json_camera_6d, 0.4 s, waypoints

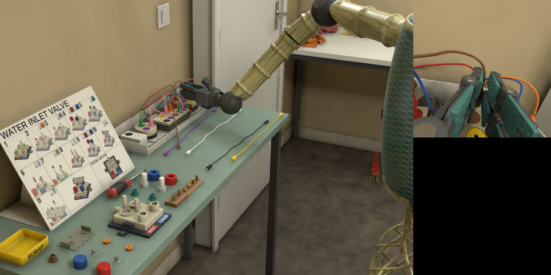R -82 -191 2401, -75 -27 60, 66 -31 68, 10. Base. Camera 906, 0 -91 -41
{"arm": {"position": [-0.082, -0.191, 2.401], "rotation": [-0.004, -0.911, -0.412, 0.662, -0.311, 0.682], "gripper": 0.010}, "base": [0.000, 0.000, 0.000]}

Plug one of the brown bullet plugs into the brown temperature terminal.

{"arm": {"position": [-0.082, -0.191, 2.401], "rotation": [-0.004, -0.911, -0.412, 0.662, -0.311, 0.682], "gripper": 0.000}, "base": [0.000, 0.000, 0.000]}
